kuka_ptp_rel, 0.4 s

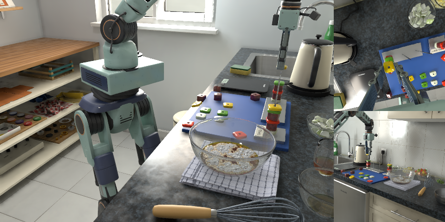R joints -25 42 25 69 -17 73 24, 496 376 176, 0 0 -100, 42 -91 0, 33. Torso joints 418. Base. Camera 966 -628 442, -67 62 -41, 68 73 0

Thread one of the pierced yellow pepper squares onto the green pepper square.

PTP_REL {A1 -0.07, A2 1.52, A3 -0.66, A4 2.58, A5 -0.51, A6 -4.04, A7 0.49}
GRIP(30.8)
